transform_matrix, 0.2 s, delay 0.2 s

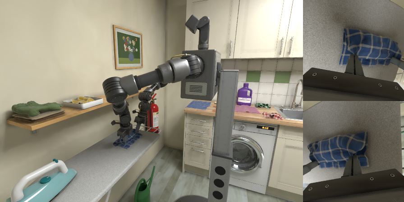R 508 75 929, 22 25 -94, 7 -97 -24, 2. L 500 242 928, 22 -25 -94, -4 -97 24, 2. Base. Camera -136 1072 1451, 44 -87 -23, -89 -45 -1
right matrix: 0.974 0.067 0.217 0.508 0.010 -0.967 0.253 0.075 0.226 -0.245 -0.943 0.929; gripper: 0.002
left matrix: 0.974 -0.037 0.224 0.500 0.019 -0.969 -0.246 0.242 0.226 0.244 -0.943 0.928; gripper: 0.002
base: 0.000 0.000 0.000

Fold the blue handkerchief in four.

right matrix: 0.994 0.050 0.095 0.481 0.013 -0.932 0.361 0.069 0.107 -0.358 -0.928 0.909; gripper: 0.000
left matrix: 0.994 -0.023 0.103 0.469 0.015 -0.934 -0.357 0.239 0.104 0.356 -0.929 0.910; gripper: 0.000
